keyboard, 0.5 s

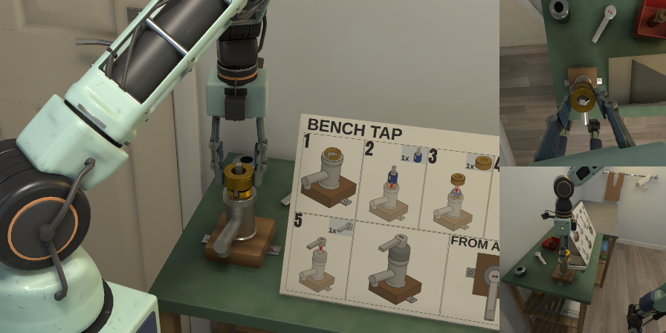R -32 756 1161, -1 100 1, 100 1 -8, 51. Base. Camera 918, -1 54 84, 100 2 0

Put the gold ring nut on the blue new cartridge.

> d1 f9 w2 x10
